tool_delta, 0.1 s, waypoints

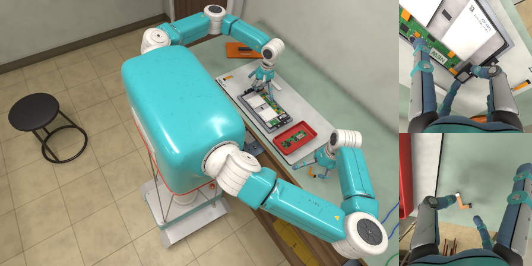R 486 841 364, 6 100 0, 6 0 -100, 49, tips 0 -31 123, 96 0 108, 0 31 124, -96 0 108. L 308 827 764, 1 100 1, -86 2 -51, 30, tips 0 22 123, 84 0 118, 0 -22 123, -77 0 121. Base. Camera 889, 2 85 52, 100 -3 0

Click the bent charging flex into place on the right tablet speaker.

R498499516500500500499t500500500i500500500m500499500r500500500 L501501517500500499486t500484492i500500500m500523488r500500500 B501500500
